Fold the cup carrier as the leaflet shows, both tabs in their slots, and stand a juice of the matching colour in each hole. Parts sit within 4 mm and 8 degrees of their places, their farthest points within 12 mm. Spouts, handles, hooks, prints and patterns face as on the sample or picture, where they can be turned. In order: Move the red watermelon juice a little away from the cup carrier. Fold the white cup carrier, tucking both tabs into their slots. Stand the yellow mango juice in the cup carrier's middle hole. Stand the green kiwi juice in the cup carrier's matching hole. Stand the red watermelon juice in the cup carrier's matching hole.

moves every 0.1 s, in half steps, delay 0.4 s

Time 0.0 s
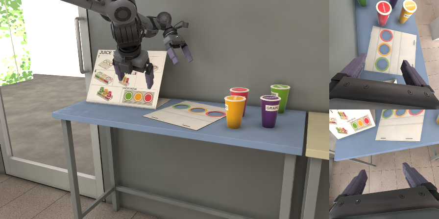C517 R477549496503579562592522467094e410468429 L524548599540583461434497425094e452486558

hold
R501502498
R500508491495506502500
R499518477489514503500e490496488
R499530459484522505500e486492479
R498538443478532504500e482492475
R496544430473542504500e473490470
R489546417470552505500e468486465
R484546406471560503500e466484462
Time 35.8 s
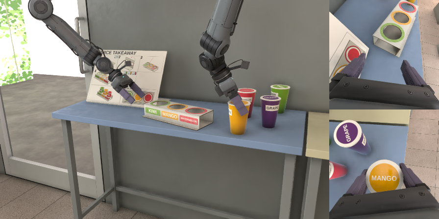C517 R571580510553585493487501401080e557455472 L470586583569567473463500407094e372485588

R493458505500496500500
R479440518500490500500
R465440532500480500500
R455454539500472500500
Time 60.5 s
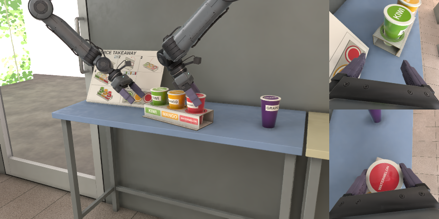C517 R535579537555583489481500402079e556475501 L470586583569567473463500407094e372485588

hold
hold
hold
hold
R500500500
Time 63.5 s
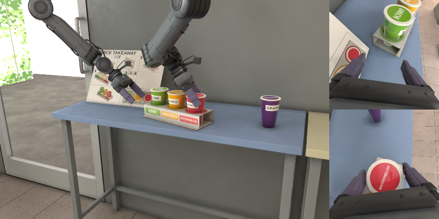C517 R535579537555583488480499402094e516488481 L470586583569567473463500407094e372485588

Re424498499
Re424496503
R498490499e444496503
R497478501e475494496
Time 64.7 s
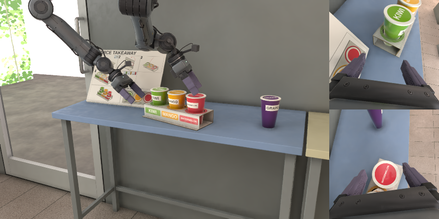C517 R532565537555583489480500402094e480484476 L471586583569567473463500407094e372485588

R488482493
R496494500
hold
hold
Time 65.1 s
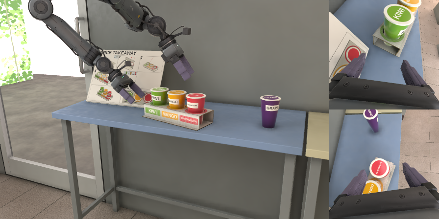C517 R524551532554583488480499402094e461474474 L470586583569567473463500407094e372486588

hold
hold
hold
hold
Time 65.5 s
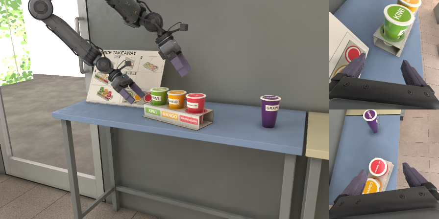C517 R522548531555583489480500402094e459472473 L470586583569567473463500407094e372486588

hold
hold
hold
hold
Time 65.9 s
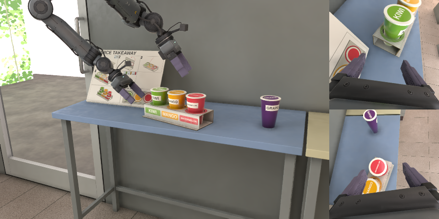C517 R522549531555583488480500402094e459472473 L470586583569567473463500407094e372486588

hold
hold
hold
hold
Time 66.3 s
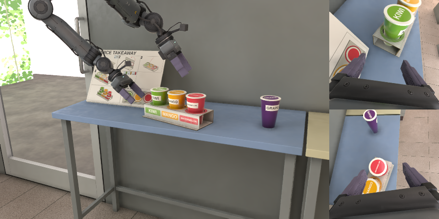C517 R522549531555583488480500402094e459472473 L470586583569567473463500407094e372486588

done
